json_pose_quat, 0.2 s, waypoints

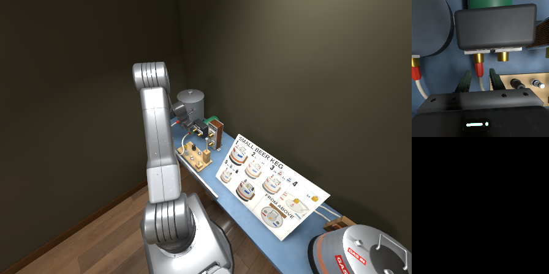R 602 -290 840, 7 -25 -97, -97 -24 0, 42. Base. Camera -96 -40 1528, 61 -34 -72, -48 -88 0
{"arm": {"position": [0.602, -0.290, 0.840], "rotation": [0.077, 0.781, -0.611, 0.103], "gripper": 0.042}, "base": [0.000, 0.000, 0.000]}

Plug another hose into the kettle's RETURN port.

{"arm": {"position": [0.587, -0.279, 0.879], "rotation": [0.074, 0.799, -0.587, 0.104], "gripper": 0.036}}
